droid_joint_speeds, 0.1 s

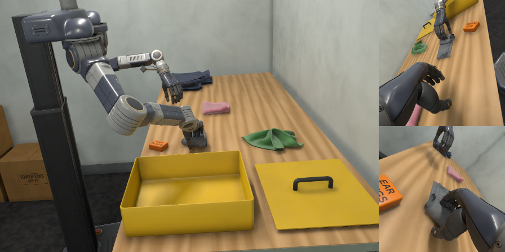R joints 61 60 -116 89 110 -29 -67, 429 -86 28, 8 25 -96, 31 91 27, 60, tips 15 10 124, 21 85 125, 4 85 125, -12 85 121, -28 87 109. L joints 89 55 -91 96 92 -73 -65, 397 279 99, 2 -7 -100, -38 92 -7, 49, tips 15 -15 124, 21 -79 125, 4 -79 125, -12 -80 122, -28 -82 110. Torso joints 626. Base. Camera 233 -1414 639, 13 92 -38, 98 -18 -8

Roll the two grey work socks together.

[0.00, -0.04, 0.01, -0.05, 0.01, -0.02, -0.06, 0.37, 0.000, 0.000, 0.000, 0.000, 0.000, 0.000, 0.000, 0.000, 0.000, 0.000, 0.000, 0.000, 0.000, 0.000, 0.000, -0.01, 0.00, 0.00, -0.01, 0.00, 0.00, 0.00, 0.49, 0.000, 0.000, 0.000, 0.000, 0.000, 0.000, 0.000, 0.000, 0.000, 0.000, 0.000, 0.000, 0.000, 0.000, 0.000, 0.000, 0.000, 0.000, 0.00]
